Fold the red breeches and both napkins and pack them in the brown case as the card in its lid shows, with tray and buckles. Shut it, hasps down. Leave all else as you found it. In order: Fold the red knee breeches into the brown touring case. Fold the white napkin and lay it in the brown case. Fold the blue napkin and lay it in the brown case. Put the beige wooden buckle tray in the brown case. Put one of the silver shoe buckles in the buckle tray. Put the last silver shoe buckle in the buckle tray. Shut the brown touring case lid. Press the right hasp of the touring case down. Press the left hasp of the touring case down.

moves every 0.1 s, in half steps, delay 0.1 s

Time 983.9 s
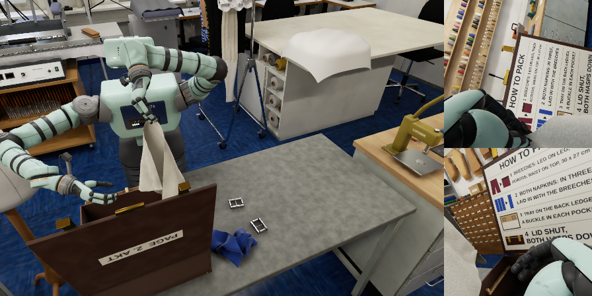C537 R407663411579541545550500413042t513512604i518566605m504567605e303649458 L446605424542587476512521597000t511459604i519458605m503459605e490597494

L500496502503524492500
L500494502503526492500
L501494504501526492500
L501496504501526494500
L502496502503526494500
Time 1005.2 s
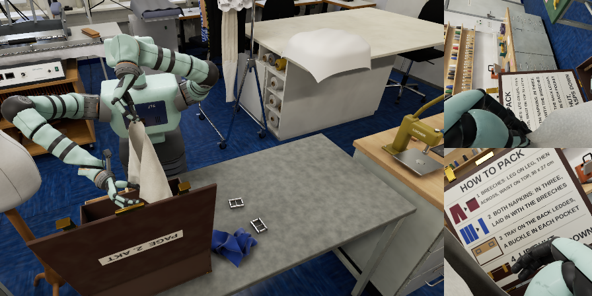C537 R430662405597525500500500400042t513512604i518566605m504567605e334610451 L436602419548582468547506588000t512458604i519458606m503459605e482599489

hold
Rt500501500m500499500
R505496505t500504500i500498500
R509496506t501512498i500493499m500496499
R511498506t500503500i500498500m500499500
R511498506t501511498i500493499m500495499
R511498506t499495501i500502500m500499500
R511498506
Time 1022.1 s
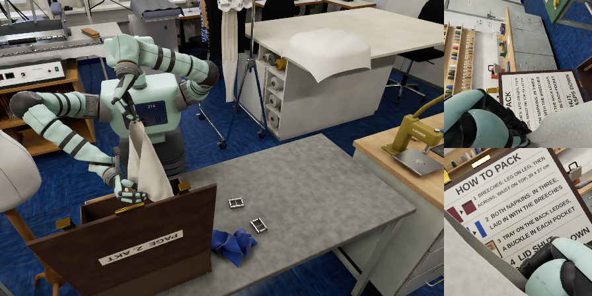C537 R434662405597524490489500401000t511531605i518541605m503538605e342606451 L436602419548582468547506588000t512458604i519458606m503459605e482599489

hold
Ri496476485
hold
hold
hold
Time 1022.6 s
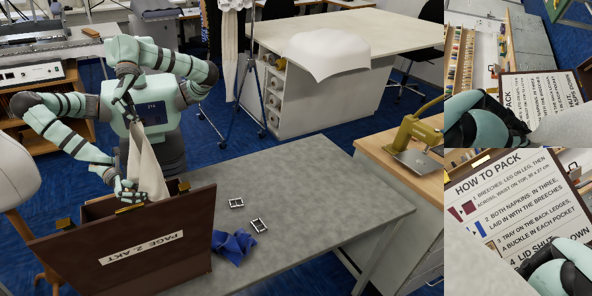C537 R434662405597524490489500401000t511534605i518539605m503539605e342606451 L436602419548582469547506588000t512458604i519458606m503459605e482599489

hold
hold
hold
hold
hold
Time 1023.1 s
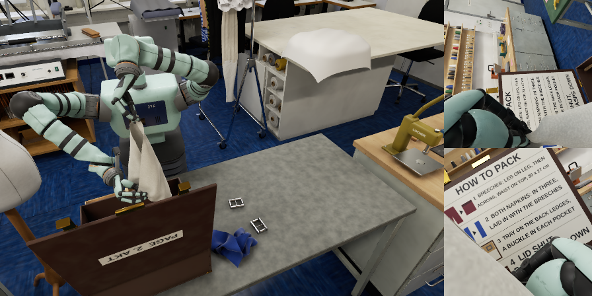C537 R434662405597524490489500401000t511534604i518539605m503539605e342606451 L436602419548582468547506588000t512458604i519458606m503459605e482599489

hold
hold
hold
hold
hold
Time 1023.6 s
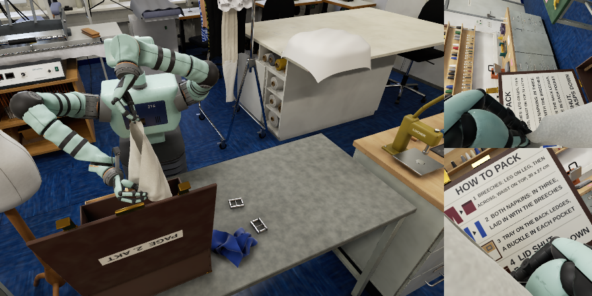C537 R434662405597524490489500401000t511534604i518539605m503539605e342606451 L436602419548582468547506588000t512458604i519458606m503459605e482599489

hold
hold
hold
hold
hold
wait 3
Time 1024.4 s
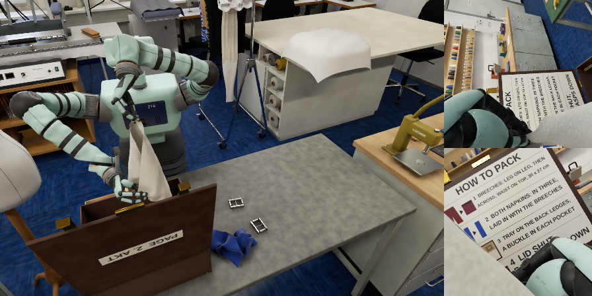C537 R434662405597524490489500401000t511534604i518539605m503539605e342606451 L436602419548582468547506588000t512458604i519458606m503459605e482599489

hold
R496496501499498504500 L503498505500502500500
R490494500501496508500 L505500505500504500500
R484492499502492514500 L509502508500508500500
R478492498501488518500 L511504508502510500500
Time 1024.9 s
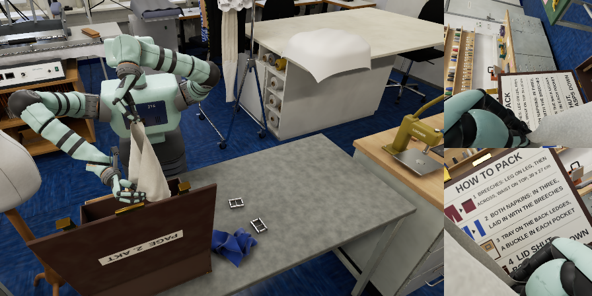C537 R432662405596528492491500400000t511534604i518539605m503539605e341605452 L437602420548582467550506587000t512458604i519458606m503459605e483599489

R474488496500486522500 L515506509502512500500
R473488493500486526500 L515508509502514500500
R471486493500486526500 L517508509502516502500
R470486495502484527500 L517510509502516502500
R470486497500484526500 L517510509502516500500
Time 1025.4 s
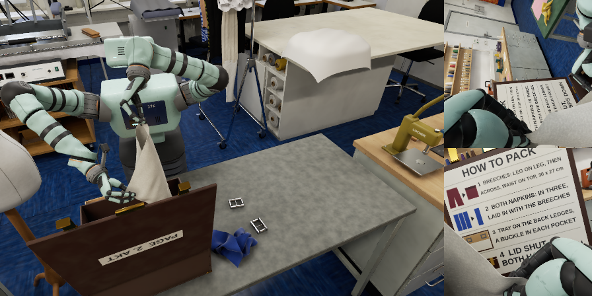C537 R424660403587549504505500400000t511535604i518539604m503539605e334600457 L441605421542583462561505579000t512458604i519458605m503459605e491603489

R468486497497486528500 L515510509502516500500e523528494
R470482495497486528500 L515512509502516500500
R470482497497486528500 L515516509502516500500
R470480497497488528500e492492511 L515516507504516501500
R470480497495488528500e489498506 L513518506504518501500
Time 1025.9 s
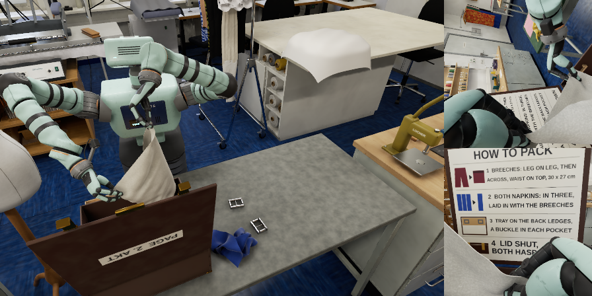C537 R415657402570570514519501402000t511536604i518539604m503539605e330595462 L444609422536583458572504569000t512458604i519458605m503459605e498610489

R470478497495488530500e487502504 L511520506502518500500
R472476497495488530500e488504502 L511520506502518500500
R472476499493490529500e492504501 L511522506502518500500
R473474502493490529500e496502501 L511524506502518500500
R476474500493490527500e498502500 L509526506504520499500
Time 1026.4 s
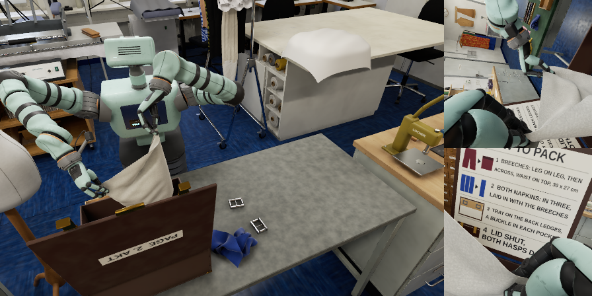C537 R406652400547587516528502404000t511536604i518539605m503539605e326595465 L447616423528584454583503555000t512458604i519458605m503459605e505618489

R476472500493490527500e500500500 L508528503504520501500
R475468502493492529500e502498500 L506530503502520500500
R477468504491492529500e504498501 L503534505502522498500
R477466504491494529500e506496501 L501536504504524499500
R479464505491494529500t507534478e508494501 L500538502504524501500
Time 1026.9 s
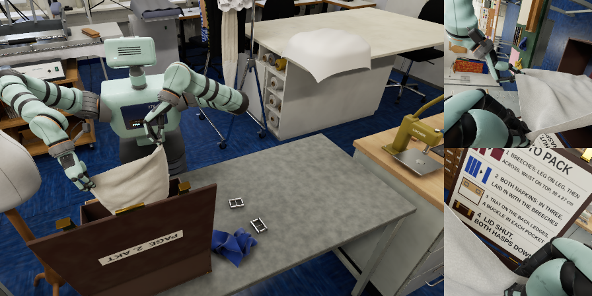C537 R398645400521597512535504406000t511536604i518539605m503540606e325594466 L449626424518585451593501537000t511458604i519458605m503459605e509627489

R481464505491496527500e510494500 L498538500502522500500
R483466505492498523500e509498497 L496536497502522498500
R487472506495498517500 L494528499502518498500
R491480505496498512500 L494518499502512500500
R497486506497500508500 L498508502
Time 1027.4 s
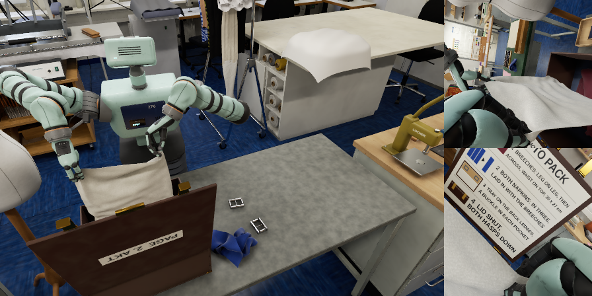C537 R393637400500600505537505407000t511537604i518539605m503540606e326592467 L447635423509586451598500519000t512458604i519458605m503459605e510636487

R499494504499500504500
hold
hold
hold
R499496504
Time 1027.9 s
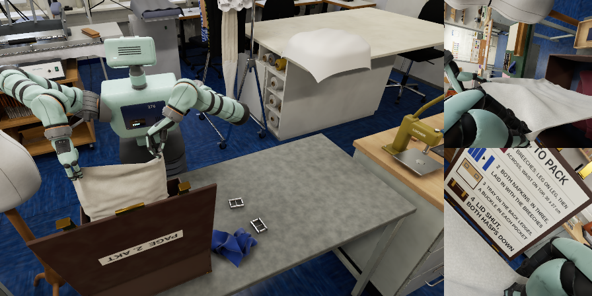C537 R393636400498600505537505407000t511537604i518539605m503540606e327592467 L447636423508587451598501518000t511458604i519458605m503459605e510638487

hold
L498498502
hold
L500496502
hold
